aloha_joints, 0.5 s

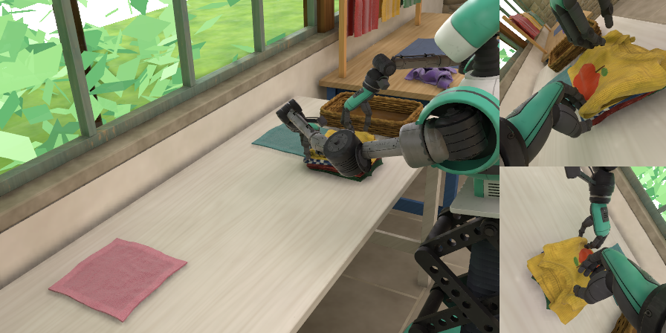R joints 76 68 -68 123 72 -70 26, 455 -184 139, -12 -8 -99, 86 49 -14, 27, tips 15 26 124, 21 68 125, 4 68 125, -12 68 121, -28 70 109. L joints 74 3 -60 49 86 -68 -55, 583 -94 67, 0 -7 -100, -3 100 -7, 30, tips 15 -24 124, 21 -69 125, 4 -69 125, -13 -70 122, -28 -71 110. Torso joints 237. Base. Camera -211 1413 880, 51 -73 -45, -84 -54 -7
[1.284, 0.050, -1.042, 0.856, 1.504, -1.190, -0.967, 0.31, 0.015, -0.024, 0.124, 0.021, -0.069, 0.125, 0.004, -0.069, 0.125, -0.013, -0.070, 0.122, -0.028, -0.071, 0.110, 1.328, 1.178, -1.186, 2.153, 1.253, -1.221, 0.449, 0.28, 0.015, 0.026, 0.124, 0.021, 0.068, 0.125, 0.004, 0.068, 0.125, -0.012, 0.068, 0.121, -0.028, 0.070, 0.109, 0.237, 0.000, 0.000, 0.000]

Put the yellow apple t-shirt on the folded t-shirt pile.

[1.282, 0.048, -1.042, 0.851, 1.505, -1.189, -0.971, 0.31, 0.015, -0.024, 0.124, 0.021, -0.070, 0.125, 0.004, -0.069, 0.125, -0.013, -0.070, 0.122, -0.027, -0.071, 0.110, 1.428, 1.224, -1.138, 2.029, 1.423, -1.332, 0.318, 0.32, 0.015, 0.024, 0.124, 0.021, 0.070, 0.125, 0.004, 0.070, 0.125, -0.012, 0.070, 0.121, -0.028, 0.072, 0.109, 0.238, 0.000, 0.000, 0.000]
